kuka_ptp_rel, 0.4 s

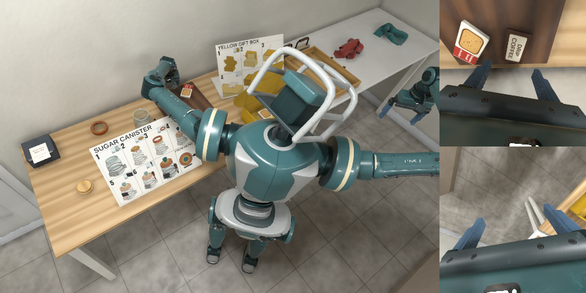R joints 7 114 7 101 117 -99 13, 345 -462 401, 0 0 -100, 0 100 0, 110. L joints 87 60 -112 56 -84 54 -153, 550 565 101, 25 14 -96, -49 87 0, 76. Torso joints 449. Base. Camera -498 112 1159, 57 7 -82, 22 -97 7

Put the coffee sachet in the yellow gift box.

R: PTP_REL {A1 0.25, A2 -0.12, A3 -0.15, A4 0.07, A5 -0.08, A6 -0.08, A7 0.00}
L: PTP_REL {A1 -8.61, A2 -5.00, A3 2.00, A4 -9.16, A5 4.22, A6 -5.25, A7 -4.60}
